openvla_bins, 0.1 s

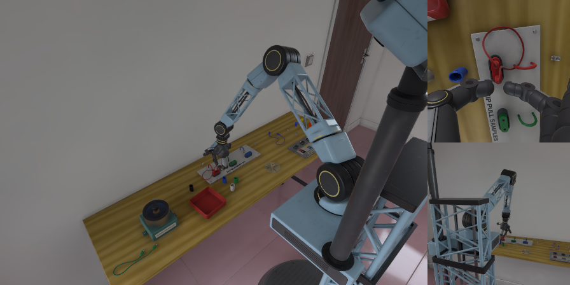R 26 142 1487, -10 81 57, -47 -55 69, 13, tips 0 -19 158, 30 122 159, 0 17 160, -30 123 159. Base. Camera 1051, -5 -81 -59

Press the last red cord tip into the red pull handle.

128 127 128 131 132 123 22 128 128 128 128 128 128 128 128 128 128 128 128 128 128 128
